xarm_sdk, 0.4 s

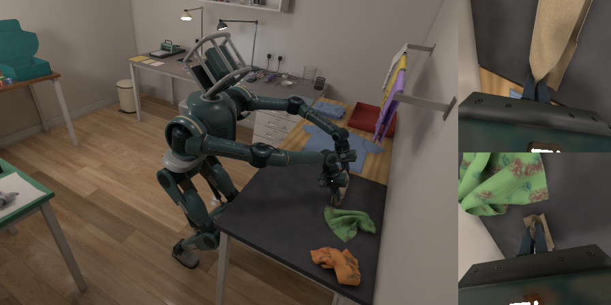R 661 78 781, 43 2 -90, -90 1 -43, 5. L 664 295 783, 42 -2 -91, -91 1 -42, 4. Base. Camera 635 -940 1592, -38 73 -57, 86 50 6
right.set_servo_cartesian([660.8, 78.2, 781.0, -154.6, 1.1, -90.0])
right.set_gripper_position(37)
left.set_servo_cartesian([663.6, 295.0, 782.7, -155.2, -1.0, -91.0])
left.set_gripper_position(29)
base.move(0.0, 0.0, 0.0)

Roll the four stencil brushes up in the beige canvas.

right.set_servo_cartesian([660.7, 78.2, 781.6, -154.5, 1.1, -90.0])
right.set_gripper_position(0)
left.set_servo_cartesian([663.7, 295.6, 782.8, -155.1, -0.9, -91.0])
left.set_gripper_position(2)
base.move(0.1, 0.1, 0.0)
